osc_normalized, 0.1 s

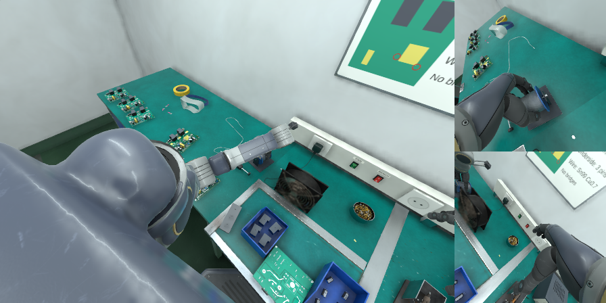R 459 -195 273, 15 8 -99, 89 42 17, 96, tips 15 -22 117, 21 116 118, 4 116 120, -13 117 116, -27 111 98. L 568 318 53, 13 -11 -98, -13 -99 10, 41, tips 15 -16 124, 24 -73 125, 6 -73 125, -10 -42 57, -22 -41 52. Base. Head 46 49. Camera 87 55 682, 45 47 -76, 71 -70 0

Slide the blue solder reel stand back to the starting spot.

[0.000, 0.000, 0.000, 0.000, 0.000, 0.000, -1.00, 0.000, 0.000, 0.000, 0.000, 0.000, 0.000, 0.000, 0.000, 0.000, 0.000, 0.000, 0.000, 0.000, 0.000, 0.000, 0.000, 0.003, 0.030, 0.000, 0.000, 0.000, 0.44, 0.000, 0.000, 0.000, 0.000, 0.000, 0.000, 0.000, 0.000, 0.000, -0.003, -0.007, -0.005, 0.000, 0.000, 0.000, 0.000, 0.000, 0.000, 0.000, 0.000]
